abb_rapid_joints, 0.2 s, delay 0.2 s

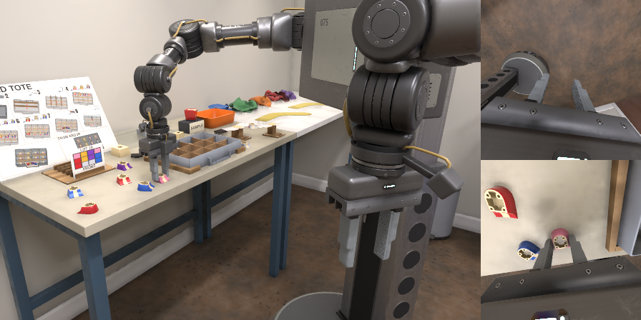R joints 88 31 -115 90 -63 -2 22, 537 -267 19, 0 0 -100, -80 -60 0, 31. L joints 113 73 -119 133 -80 0 58, 350 434 152, 0 0 -100, 100 -1 0, 46. Torso joints 752. Base. Camera 646 765 425, -32 -89 -33, -94 33 1
T_ROB_R: MoveAbsJ [87.6,31.0,-115.3,89.7,-63.5,-1.8,21.6], vmax, fine, tool0;
T_ROB_R: g_MoveTo 31.4;
T_ROB_L: MoveAbsJ [112.8,72.6,-119.1,132.9,-80.3,0.0,58.0], vmax, fine, tool0;
T_ROB_L: g_MoveTo 45.9;
Set_torso [752.1];
Set_base [0.0,0.0,0.0];

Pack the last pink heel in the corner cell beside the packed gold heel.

T_ROB_R: MoveAbsJ [92.5,35.3,-113.9,94.6,-67.4,0.4,21.8], vmax, fine, tool0;
T_ROB_R: g_MoveTo 25.4;
T_ROB_L: MoveAbsJ [112.8,72.5,-119.0,133.0,-80.3,0.0,58.1], vmax, fine, tool0;
Set_base [-0.1,0.0,0.0];
